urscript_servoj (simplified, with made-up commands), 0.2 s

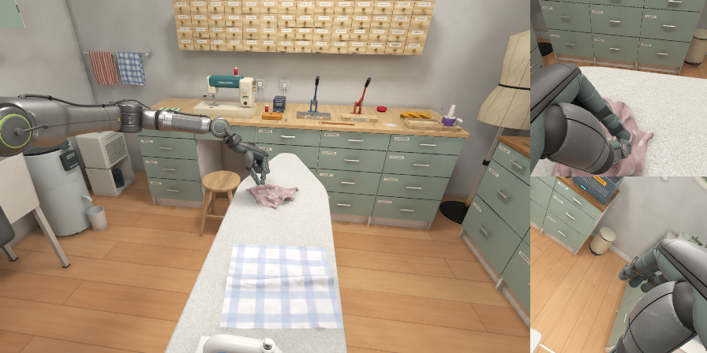R joints 121 7 35 13 -115 27, 709 45 1567, 0 0 -100, 100 0 0, 114, tips 18 -13 147, 25 124 148, 5 125 149, -15 125 145, -33 123 122. L joints -6 77 82 104 -38 14, 554 696 967, 25 -51 -82, -90 -43 0, 0, tips 16 -48 147, 21 -63 150, 8 -52 83, -12 -49 74, -25 -47 67. Torso joints 772. Camera 686 -169 1469, -11 87 -48, 99 14 1
right: servoj([2.1098, 0.1182, 0.6195, 0.2341, -2.0077, 0.4694])
right: rq_move(0)
right: set_thumb([0.018, -0.013, 0.147])
right: set_index([0.025, 0.124, 0.148])
right: set_middle([0.005, 0.125, 0.149])
right: set_ring([-0.015, 0.125, 0.145])
right: set_little([-0.033, 0.123, 0.122])
left: servoj([-0.1117, 1.3424, 1.4360, 1.8065, -0.6607, 0.2457])
left: rq_move(255)
left: set_thumb([0.016, -0.048, 0.147])
left: set_index([0.021, -0.063, 0.150])
left: set_middle([0.008, -0.052, 0.083])
left: set_ring([-0.012, -0.049, 0.074])
left: set_little([-0.025, -0.047, 0.067])
set_torso([0.772])

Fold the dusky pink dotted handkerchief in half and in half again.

right: servoj([2.1098, 0.1186, 0.6179, 0.2341, -2.0064, 0.4689])
left: servoj([-0.0486, 1.3220, 1.4563, 1.5809, -0.7436, 0.3372])
left: rq_move(219)
left: set_thumb([0.017, -0.028, 0.147])
left: set_index([0.019, -0.083, 0.150])
left: set_middle([0.008, -0.052, 0.087])
left: set_ring([-0.012, -0.048, 0.076])
left: set_little([-0.025, -0.047, 0.068])
